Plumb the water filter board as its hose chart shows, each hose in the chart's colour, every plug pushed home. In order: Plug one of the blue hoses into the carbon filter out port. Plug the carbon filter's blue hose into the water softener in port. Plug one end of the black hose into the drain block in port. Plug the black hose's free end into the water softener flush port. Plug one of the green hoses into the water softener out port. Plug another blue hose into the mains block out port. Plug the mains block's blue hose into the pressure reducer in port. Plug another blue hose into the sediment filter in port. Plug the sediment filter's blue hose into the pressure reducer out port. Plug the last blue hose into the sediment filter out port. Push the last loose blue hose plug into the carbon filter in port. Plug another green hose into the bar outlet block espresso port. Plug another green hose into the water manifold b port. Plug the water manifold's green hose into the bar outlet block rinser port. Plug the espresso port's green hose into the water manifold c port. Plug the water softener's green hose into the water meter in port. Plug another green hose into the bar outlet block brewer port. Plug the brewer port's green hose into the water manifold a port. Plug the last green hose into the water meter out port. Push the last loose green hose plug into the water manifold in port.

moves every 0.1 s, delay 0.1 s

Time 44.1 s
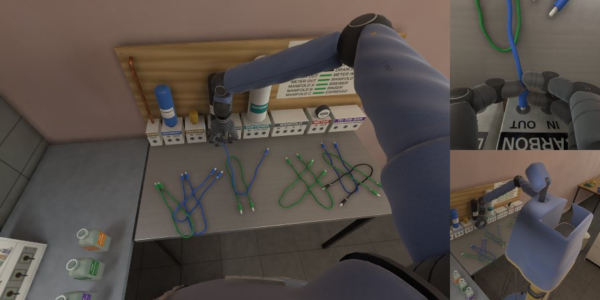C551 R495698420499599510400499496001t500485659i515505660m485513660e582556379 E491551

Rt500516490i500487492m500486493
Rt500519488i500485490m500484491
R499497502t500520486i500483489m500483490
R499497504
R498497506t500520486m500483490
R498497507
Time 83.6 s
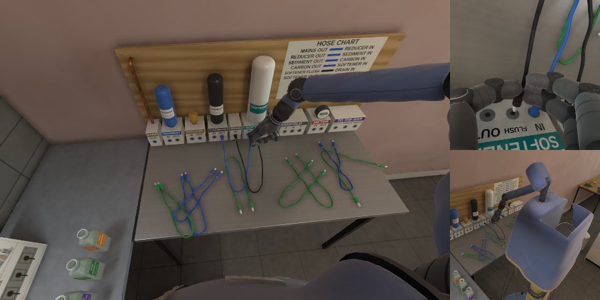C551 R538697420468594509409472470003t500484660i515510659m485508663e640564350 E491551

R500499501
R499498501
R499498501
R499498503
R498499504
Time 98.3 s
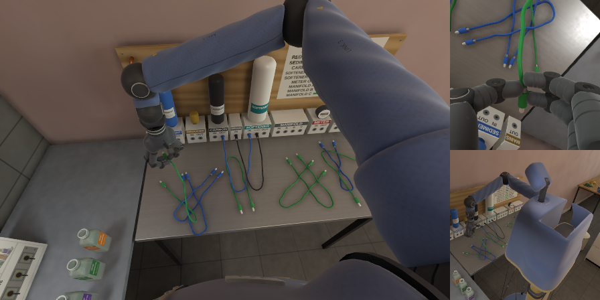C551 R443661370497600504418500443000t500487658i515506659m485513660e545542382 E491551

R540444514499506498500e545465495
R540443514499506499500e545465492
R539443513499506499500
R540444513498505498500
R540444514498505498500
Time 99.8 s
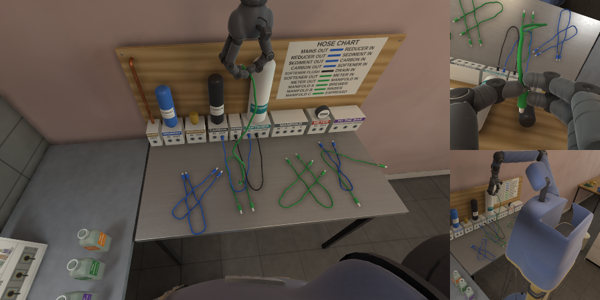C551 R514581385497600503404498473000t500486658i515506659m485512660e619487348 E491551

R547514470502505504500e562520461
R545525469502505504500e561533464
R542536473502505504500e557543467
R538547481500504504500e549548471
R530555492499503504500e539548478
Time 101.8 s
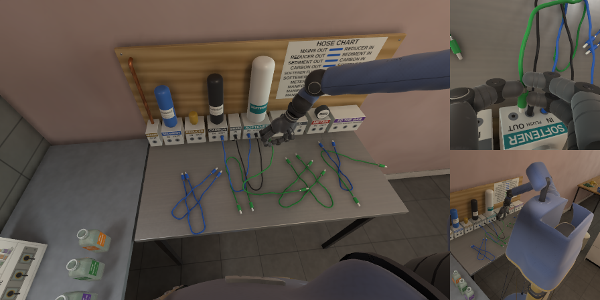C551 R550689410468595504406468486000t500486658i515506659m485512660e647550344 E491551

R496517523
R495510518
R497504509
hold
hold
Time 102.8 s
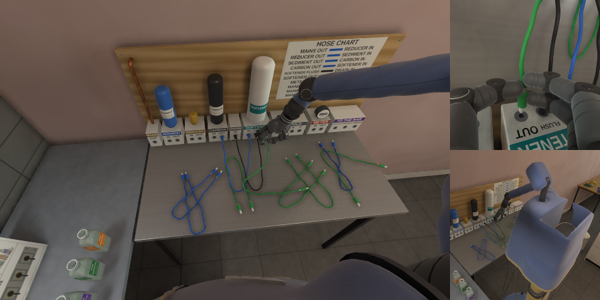C551 R549699421466594507407467487000t500486658i515506659m485512660e642556349 E491551

R498498503
R498498503
R499498504
R499498505
R498498504
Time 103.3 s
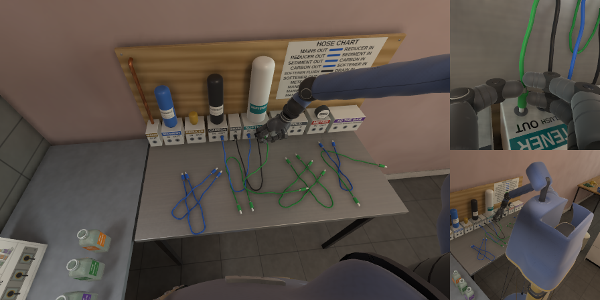C551 R549698424465593509407466487000t500486658i515506659m485512660e641557349 E491551

hold
hold
R499498501
hold
hold
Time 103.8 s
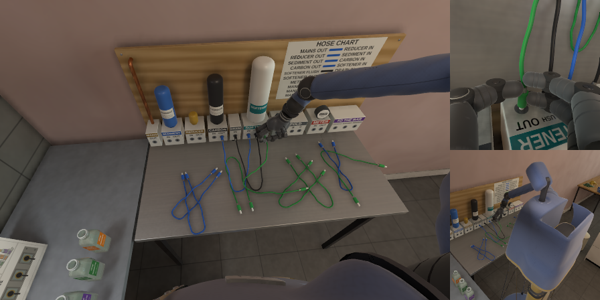C551 R548699425465593509407466487000t500486658i515506659m485512660e640557350 E491551

R499498502
R499498504
R498497505
R498497507
R498497509
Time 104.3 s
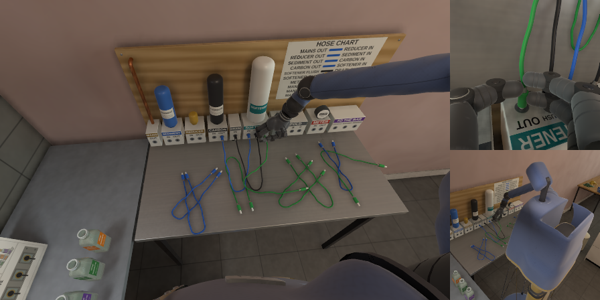C551 R548699426465593509407466487000t500486658i515506659m485512660e640557351 E491551

R498497511
R498498511
R498497510
hold
R498497507
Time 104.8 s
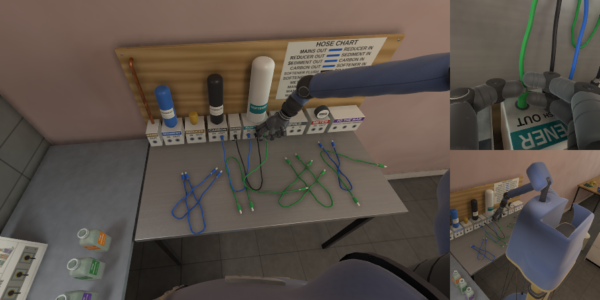C551 R548699428465593509407466487000t500487658i515506659m485512660e639558353 E491551

R499497501500500500500e499497501
R499497498
R499498498
R499497498
hold
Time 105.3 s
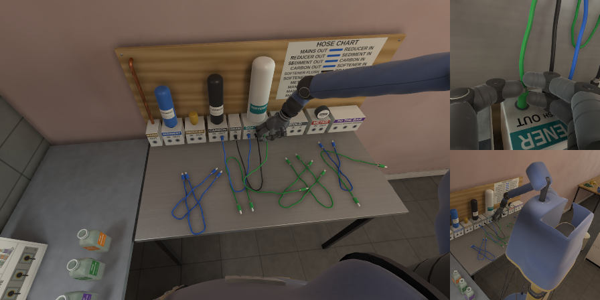C551 R548699427465593509407466487000t500486658i515506659m485512660e639557351 E491551

hold
Rt500518488i500488492m500483491
Rt500509493i500497496m500492495
Rt500497499i500509500m500503499
Rt500492501i500513501m500508500
Rt500492501i500513501m500508500
Rt500493501
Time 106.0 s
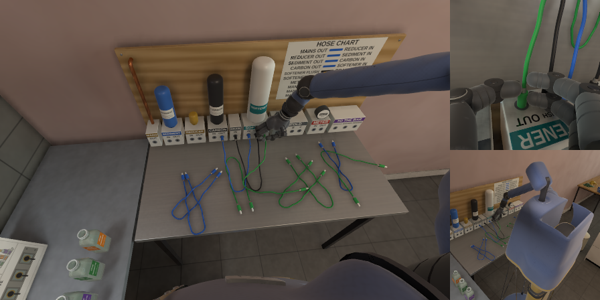C551 R548699427465593509407466487009t500483658i515513659m485515660e639557351 E491551

Rt500498500i500503500m500502500
hold
R501494497t500495500i500505500m500506500
R505485493t500486501i500514501m500514501
R503478488t500483506i500519509m500519509
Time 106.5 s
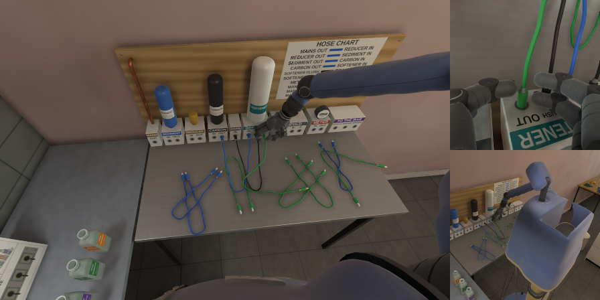C551 R549698426465593509407466487022t500477659i515522660m485521660e640556351 E491551

R494477483500499499500t500487508
R479483479499498498500t500493506e495491504
R461491476498498498500e483495515
R448498473498497497500e474502522
R443500472499496497500e469503525
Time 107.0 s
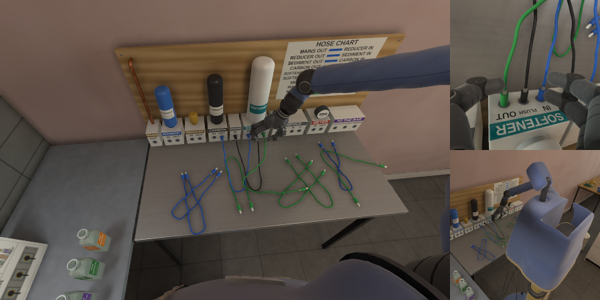C551 R541689418466594507406468486059t500459667i515541669m485540669e640551351 E491551

R443500471499496497500e466502524
R444499471498497497500e462503525
R444499470498497497500t500499500
R443499471499496498500e459505523
R444500471499496498500e455505523
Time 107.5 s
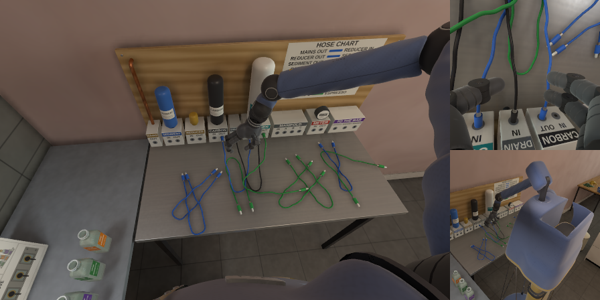C551 R511691403472596503406473481059t500459667i515541669m485540669e621553364 E491551

R443499472499497497500e452505522
R443498472498497497500e448505521
R443500471498496497500e447504519
R444500471499496497500e444504517
R444499471499496497500e444507514
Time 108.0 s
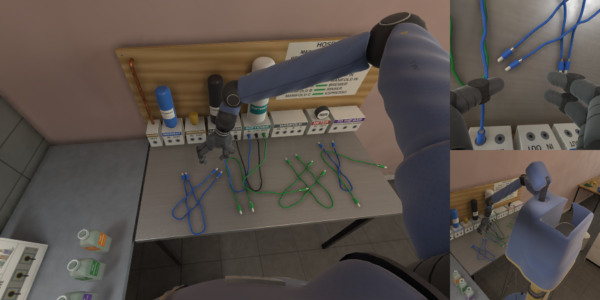C551 R481691388477597498406477475060t500458667i515541669m485540669e594554376 E491551

R444499471499496497500e441506512
R443500470499497497500e441507509
R448504473499497497500e442508506
R455512478500497498500e450512503
R469523483500498499500e463520500
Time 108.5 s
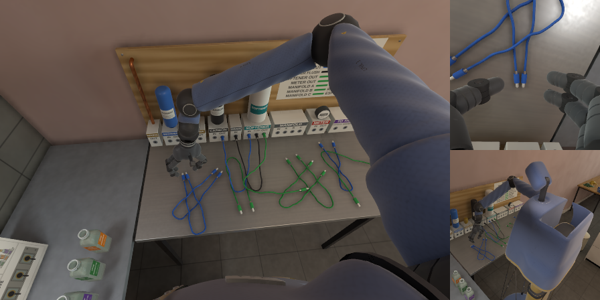C551 R451691374482598495407482469060t500458667i515541669m485540669e562557382 E491551

R484524491
R495520497
hold
hold
R499498499
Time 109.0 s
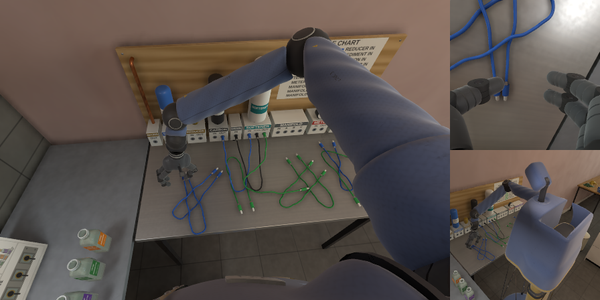C551 R443702369484598494407483467060t500458667i515541669m485540669e551564382 E491551

hold
R498505499
R498517499
R499526499
R499528499e493519497
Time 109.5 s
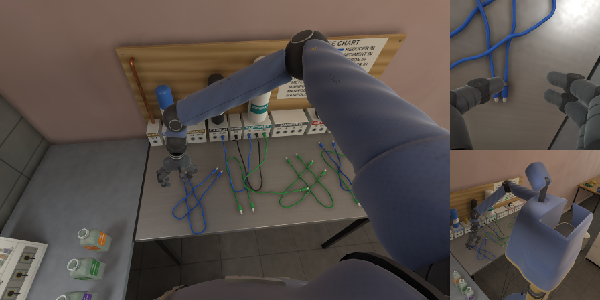C551 R443705370483598495407483468060t500458667i515541669m485540669e551567382 E491551

R497524498
R494516496
R488509494
R479502492
R477496490t500504496i500492491m500493491
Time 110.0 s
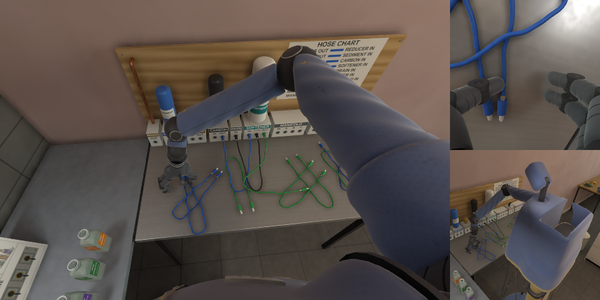C551 R440716369484598494407483468060t500458667i515541669m485540669e546575381 E491551

R484485493t500512492i500488491m500488491
R493474497500500500500i500489493m500489493e498482503
R499469498i500491498m500491498
R501474499
R500486499t500502500i500495500m500495500
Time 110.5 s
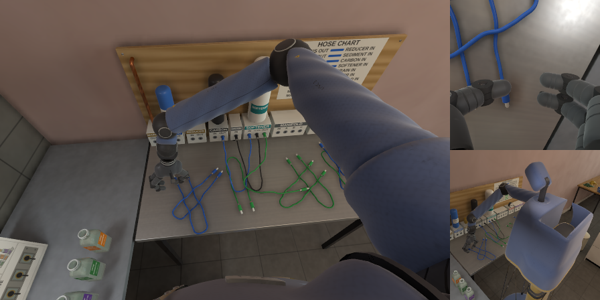C551 R434707366484599495407483467036t500470659i515528660m485528660e542569381 E491551

R499496499t500503500
Rt500505500
Rt500505499i500499499m500499499
R501500503501499498500t500501500
R505503510504498494500t500503498i500496498m500497498
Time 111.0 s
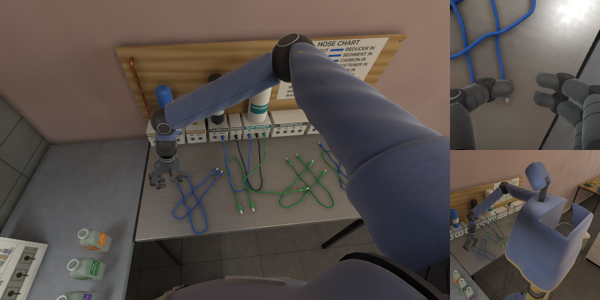C551 R434704366484598494407483467026t500475658i515523660m485523660e542568382 E491551

R507505516507498491500t500500501i500500501m500501500
R507506518508498490500t500500501i500501501m500501501
R506505515507498492500
hold
hold
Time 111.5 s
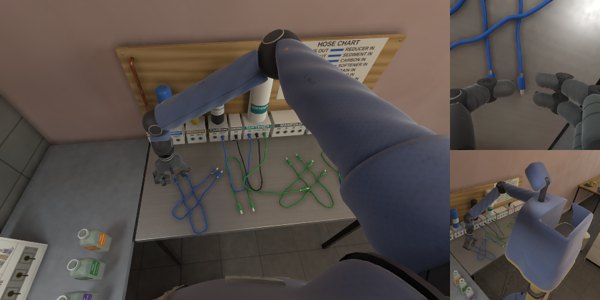C551 R438707375497600504407499463025t500475659i515523660m485523660e532565381 E491551

hold
R500499499
R499504499500498499500
R499514498500494499500e492506498
R499521497500491500500
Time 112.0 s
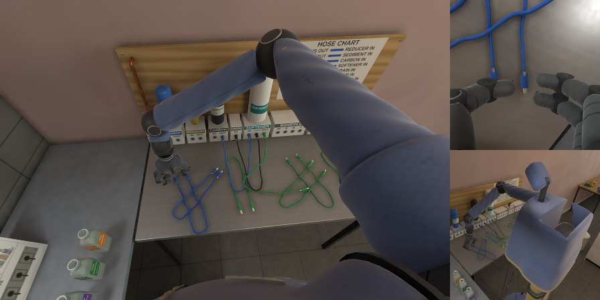C551 R438708375498600505408500462025t500475659i515523660m485523660e531565381 E491551

R499521497500491500500
R500519497500493500500
R499515498
R499509498t500505500i500495500m500495500
R499504499
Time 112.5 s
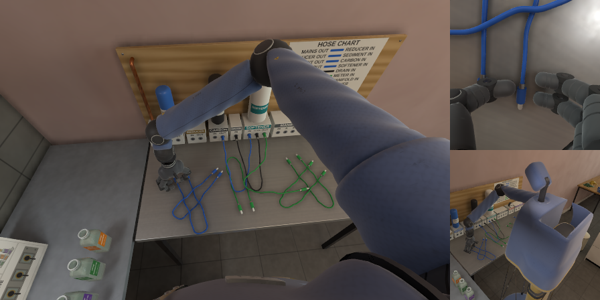C551 R438719374498600504413500450025t500475659i515523660m485523660e528570379 E491551

R500502499t500505500i500495500m500495500
Rt500503500i500495500m500495500
Rt500503500i500495500m500495500
Rt500503500i500495500m500495500
Rt500504500i500495500m500495500
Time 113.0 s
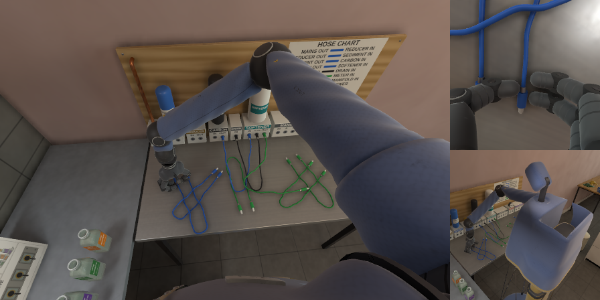C551 R438720374498600504413500450012t500482659i515516660m485516660e528572379 E491551

Rt500499500i500495500m500499500
Ri500495500
Ri500495500
Ri500495500
Ri500495500
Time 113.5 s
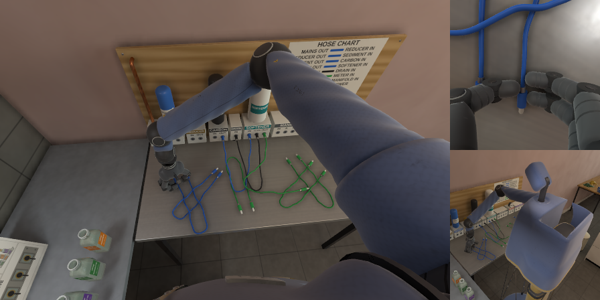C551 R438720374498600504413500450007t500482659i515509660m485514660e528572379 E491551

Rt500502500i500498500
Rt500505498i500498499m500497499
Rt500509496i500495497m500493497
R499499499t500512494i500493495m500491496
R499497499
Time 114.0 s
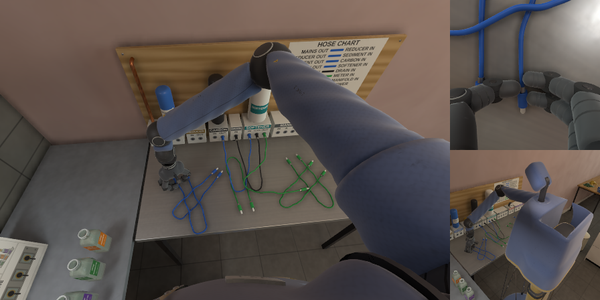C551 R438720374498600504413500450004t500483659i515506660m485513660e528572379 E491551

R499493499t500508496i500494497m500493497
R499487499t500504498i500496498m500495498
R499480499e500486502
R499479499t500505498i500496498
R499488499
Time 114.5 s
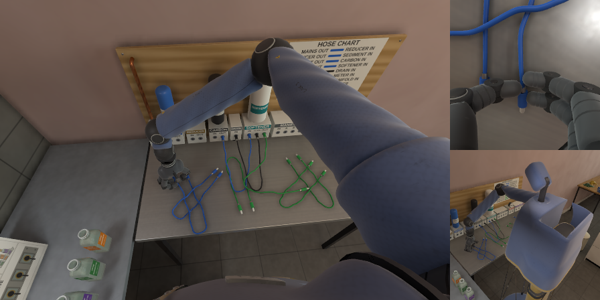C551 R438716374498600504413500450003t500484659i515506660m485513660e529568380 E491551

hold
hold
hold
R499486499t500506496i500495497m500494497
R500472499t500509495i500493496m500492496
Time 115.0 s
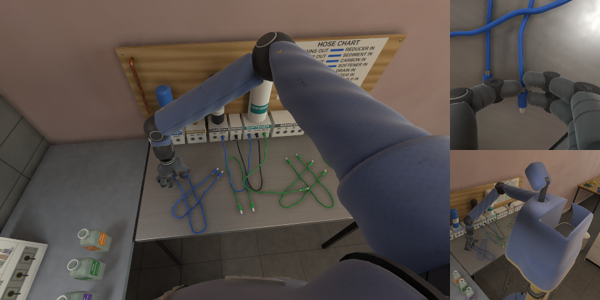C551 R438713374498600504413500450003t500484659i515506661m485513660e529566380 E491551

R501455501500502500500t500511494i500491495m500490495e506472503
R503445503500505499500t500511494e510464504
R507441513499513499500e517465504
R511448521497521498500t500513492i500490494m500489494e520474503
R499463529497523499500t500515491i500488493m500487493
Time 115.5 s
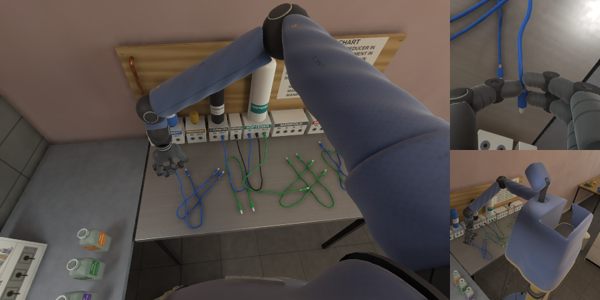C551 R440689377498600504409500459002t500485659i515506660m485512660e535550382 E491551

R481486530498521499500t500516490i500487492m500486492
R461505528500514499500t500518488i500485490m500484491
R448517524502507499500t500520487i500484489m500482490
R444524520504504500500e442520487
R449525519504502501500
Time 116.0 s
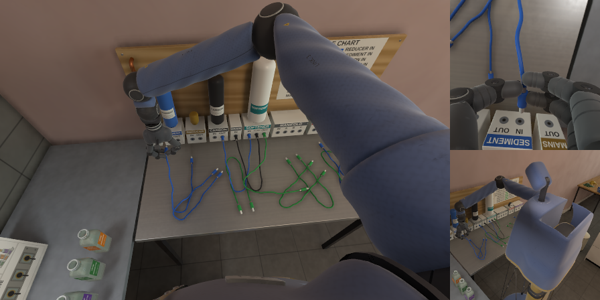C551 R427684392500600502401501488000t500485659i515505660m485512660e524552380 E491551

R462523520
R477520522503500501500
R488518522
R495515519
R499508512
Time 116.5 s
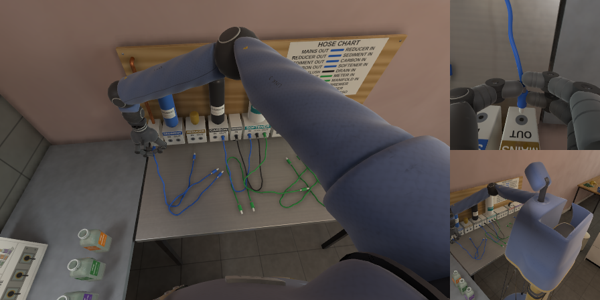C551 R411696405500600506400501491000t500486659i515505660m485512660e504562374 E491551

Rt500519487i500485490m500483491
R500499499t500517489i500486491m500485492
Rt500514492i500489494m500488494
Rt500510494i500492495m500490495
hold
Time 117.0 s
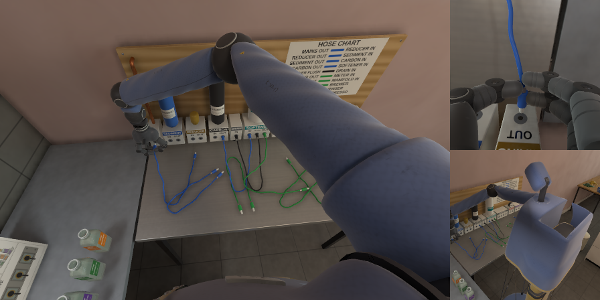C551 R410699408499600507400500490001t500485659i515505660m485512660e503563373 E491551

Ri500492495m500490495
hold
hold
R500499502501500500500
R500499506502500500500
R500498506
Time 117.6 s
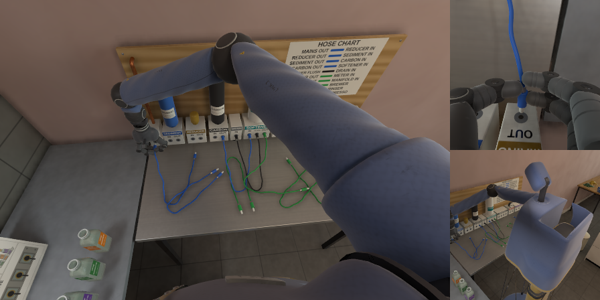C551 R410699410499600508400500490001t500485659i515505660m485512661e503564373 E491551

R499498504501500500500
R499499503
R499499503
R499499504
R499499505
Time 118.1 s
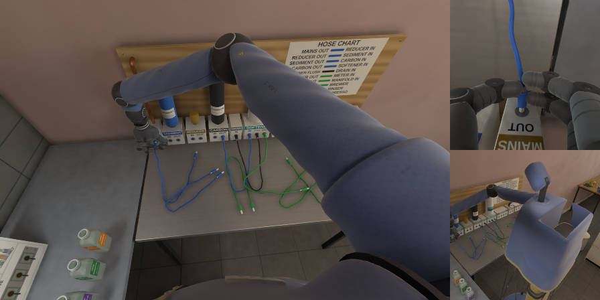C551 R410699412499600509400500490001t500485659i515505660m485512661e503564373 E491551

Rt500511493i500491495
Rt500513492i500490494m500488494
Rt500515491i500488493m500487493
Rt500517489i500487491m500485492
R500498502t500520487i500484490m500483490
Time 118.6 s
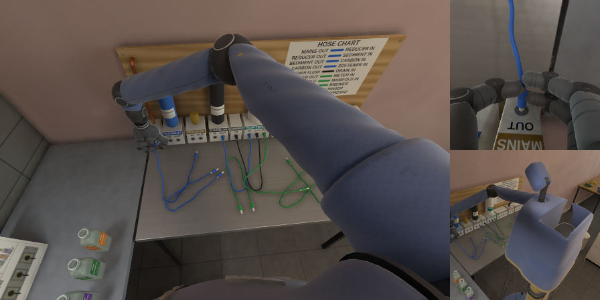C551 R410699413499600509400500490001t500485659i515505660m485512660e502564373 E491551

R500497500t500520486i500484489m500482490
R500496500
R500497502t500520486
R500497505e493499498
R499497508
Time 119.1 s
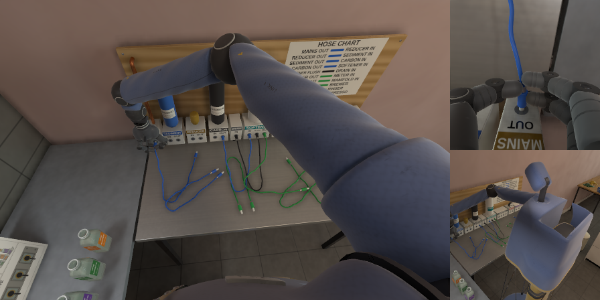C551 R410698413499600509400500490000t500485659i515505660m485512660e502564373 E491551

R499497509
R499498509
R499498511
R499498512
R499498514
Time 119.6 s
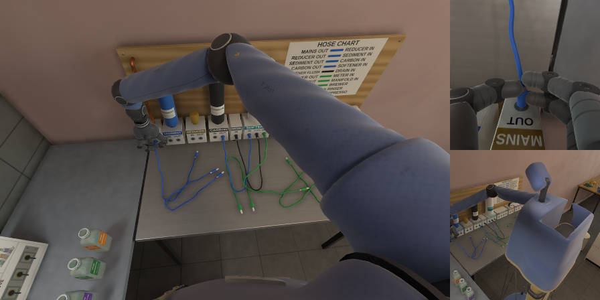C551 R409698415500600509400500490000t500485659i515504660m485511660e500563374 E491551

hold
hold
R500497504
R501497498
R501497497
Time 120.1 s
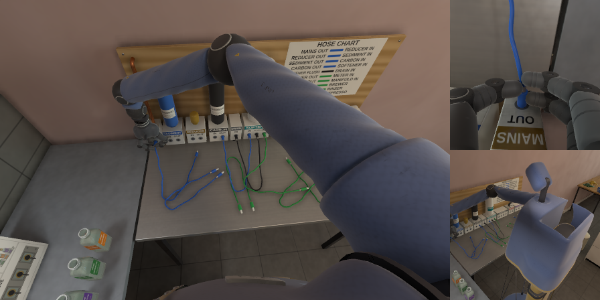C551 R409698416499600509400500490000t500485659i515504660m485511660e500564373 E491551

hold
hold
Rt500518488i500487491m500485491
Rt500509493i500498495m500494495
Rt500497499i500511499m500505499
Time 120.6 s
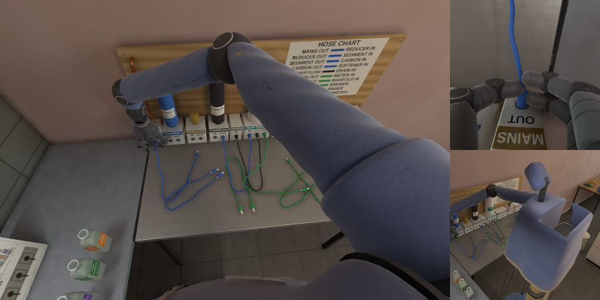C551 R410698415499600509400500490000t500485659i515505660m485511660e502563373 E491551

Rt500493500i500515500m500508500
Rt500492500i500514500m500508500
Ri500508500
Rt500498500i500503500m500502500
Ri500500501
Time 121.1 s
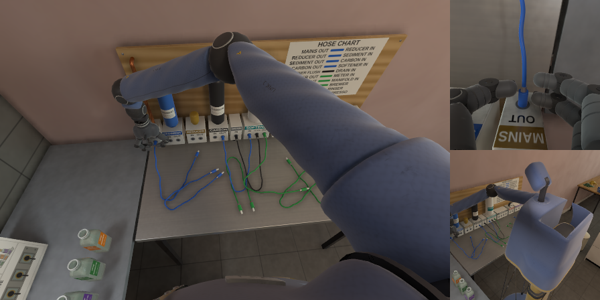C551 R410698415499600509400500490021t500477659i515521659m485521660e502563373 E491551

R500494497t500498500i500502501m500502500
R500483493
R507476491500501500500i500502500m500502500
R520477491500502500500
R537484495499504500500e534486513
R551494500498507500500
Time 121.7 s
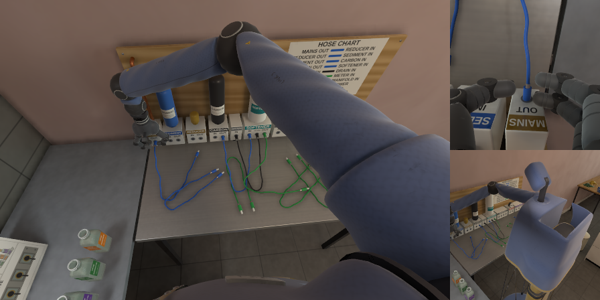C551 R414690412499600509400500492025t500476659i515523660m485523660e509557376 E491551

R561500504498508500500
R564503504498508500500e556501512
R562505503498508499500e552502508
R558508503498508499500e549505505
R546518501498506500500e537512503
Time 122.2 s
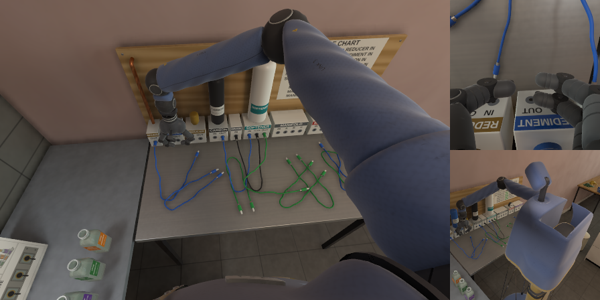C551 R444690412500600507400500506025t500476659i515523660m485523660e537555382 E491551

R528529501499504500500
R512534500
R503531499
R500521499
hold
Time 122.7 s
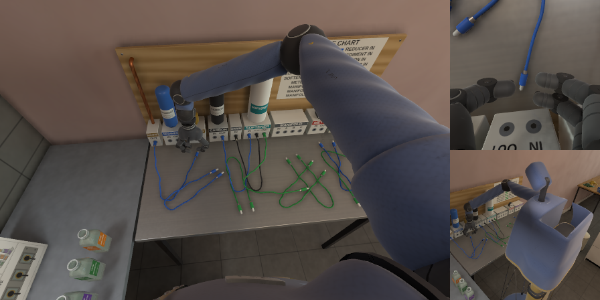C551 R458705413501600505401500512025t500476659i515523660m485523660e547564382 E491551

hold
hold
R499499499
hold
hold
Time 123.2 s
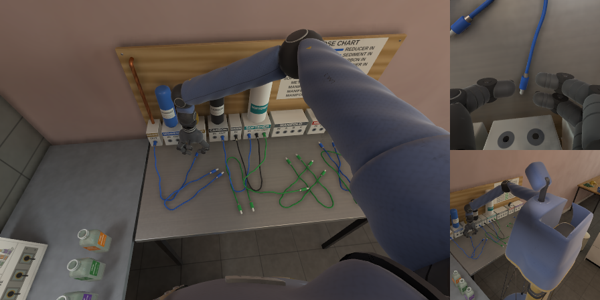C551 R459707413501600505401500512025t500476659i515523660m485523660e547565382 E491551

R497499499
hold
hold
hold
R500509499500504500500
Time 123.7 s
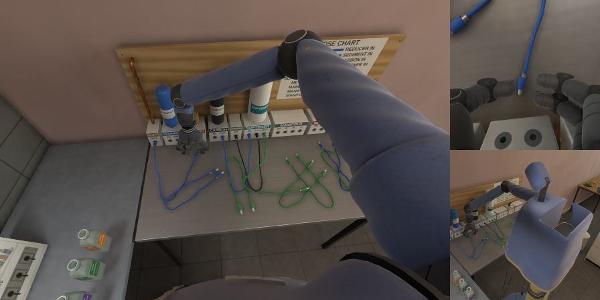C551 R458707413501600505401500512025t500476659i515523660m485523660e547566382 E491551

R500519500500507500500
R499523499500508500500e491519497
R499519499500507500500
R499515498
R500511498t500505500i500496500m500496500
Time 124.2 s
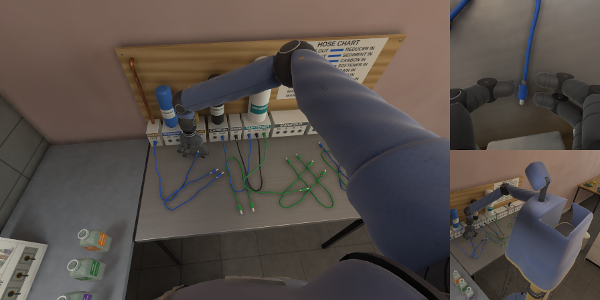C551 R458717413501600505403500523025t500476659i515523660m485523660e544572381 E491551

R500506499501500500500t500506500i500495500m500495500
R499503499i500495500m500495500
Rt500504500i500495500m500495500
Ri500495500m500495500
Rt500503500i500495500m500495500
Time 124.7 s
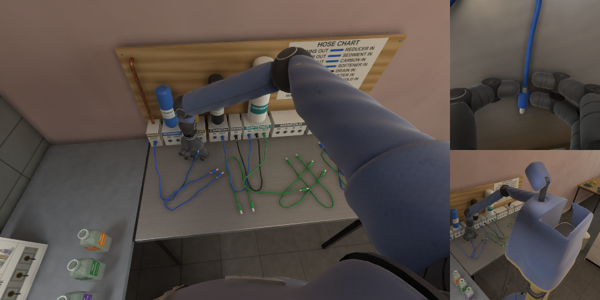C551 R458721413501600505403500524014t500482659i515517660m485517660e544575380 E491551

Rt500503500i500495500m500495500
Rt500501500i500495500m500499500
Rt500498500i500495500
Ri500494499
Ri500494499
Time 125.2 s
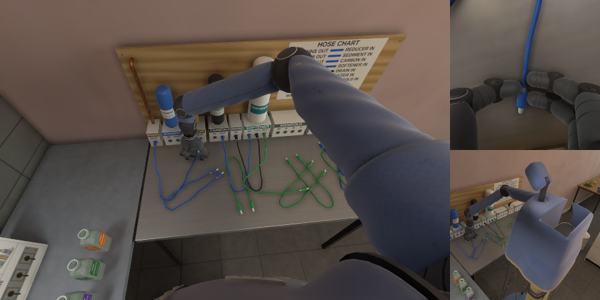C551 R458720413501600505403500524007t500483659i515511661m485514661e544575380 E491551

Ri500494500
Rt500502499i500500499
Rt500506497i500498498m500496498
Rt500510495i500495496m500493496
Rt500511495i500492496m500491496
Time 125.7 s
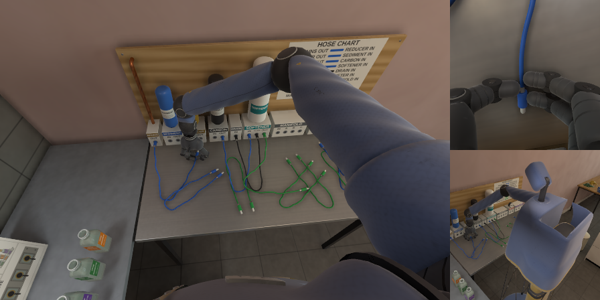C551 R458720413501600505403500524006t500482659i515507660m485513660e544575380 E491551

R500497499
R500494499t500506497i500495498m500494498
R499489499t500504498i500496498m500496498
R499482498
R499478498t500505498
